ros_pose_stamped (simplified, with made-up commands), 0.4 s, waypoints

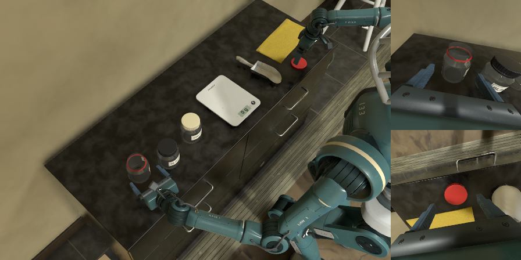R 489 -332 70, 9 -1 -100, -5 100 -1, 96. L 555 508 68, 92 -17 -35, -18 -98 1, 98. Camera 22 829 1304, 37 -39 -84, -73 -68 0
right_pose: {position: {x: 0.4890, y: -0.3316, z: 0.0698}, orientation: {x: -0.026, y: 0.999, z: -0.006, w: 0.044}}
right_gripper: {position: 0.0959}
left_pose: {position: {x: 0.5554, y: 0.5082, z: 0.0679}, orientation: {x: 0.819, y: -0.072, z: 0.567, w: 0.054}}
left_gripper: {position: 0.0980}

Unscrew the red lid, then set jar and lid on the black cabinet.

right_pose: {position: {x: 0.4657, y: -0.3274, z: 0.1281}, orientation: {x: -0.026, y: 0.976, z: -0.051, w: 0.210}}
left_pose: {position: {x: 0.5049, y: 0.5180, z: 0.1026}, orientation: {x: 0.819, y: -0.077, z: 0.566, w: 0.056}}
